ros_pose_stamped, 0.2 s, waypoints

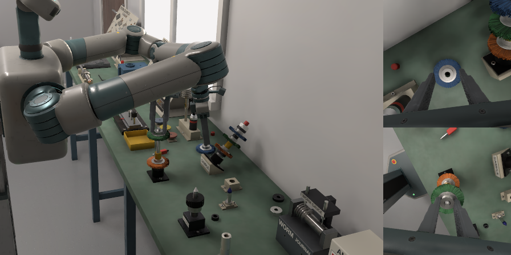R 443 -18 1040, -9 -15 -98, 87 -49 0, 31. L 689 118 905, 17 -6 -98, -34 -94 0, 56. Base. Camera -14 -1385 1730, 35 83 -43, 93 -37 5
right_pose: {position: {x: 0.4430, y: -0.0181, z: 1.0401}, orientation: {x: 0.861, y: 0.501, z: -0.077, w: 0.044}}
right_gripper: {position: 0.0305}
left_pose: {position: {x: 0.6888, y: 0.1183, z: 0.9053}, orientation: {x: 0.981, y: -0.171, z: 0.088, w: 0.015}}
left_gripper: {position: 0.0565}
base: {forward: 0.0000, left: 0.0000, turn_left: 0.000}

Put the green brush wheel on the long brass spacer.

right_pose: {position: {x: 0.4434, y: -0.0181, z: 0.9933}, orientation: {x: 0.861, y: 0.501, z: -0.076, w: 0.043}}
right_gripper: {position: 0.0009}
left_pose: {position: {x: 0.6890, y: 0.1185, z: 0.9051}, orientation: {x: 0.981, y: -0.171, z: 0.088, w: 0.014}}
